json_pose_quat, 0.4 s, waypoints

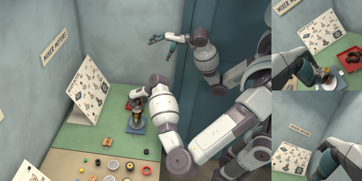R 627 -8 423, 54 21 -81, 82 9 57, 119, tips 21 -14 152, 30 130 154, 6 130 154. L 624 245 161, 0 -1 -100, -92 -38 1, 14, tips 22 -34 153, 23 -83 154, 9 -54 87. Base. Camera 86 1158 1156, 40 -66 -63, -85 -52 1
{"right": {"position": [0.627, -0.008, 0.423], "rotation": [0.144, 0.620, 0.722, 0.270], "gripper": 0.119, "thumb": [0.021, -0.014, 0.152], "index": [0.030, 0.130, 0.154], "middle": [0.006, 0.130, 0.154]}, "left": {"position": [0.624, 0.245, 0.161], "rotation": [0.005, 0.831, -0.556, 0.001], "gripper": 0.014, "thumb": [0.022, -0.034, 0.153], "index": [0.023, -0.083, 0.154], "middle": [0.009, -0.054, 0.087]}, "base": [0.000, 0.000, 0.000]}

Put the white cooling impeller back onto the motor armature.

{"right": {"position": [0.628, -0.008, 0.423], "middle": [0.006, 0.130, 0.155]}, "left": {"position": [0.624, 0.245, 0.146], "rotation": [0.006, 0.831, -0.556, -0.001], "gripper": 0.000, "thumb": [0.022, -0.041, 0.152], "index": [0.024, -0.076, 0.153], "middle": [0.009, -0.054, 0.085]}}
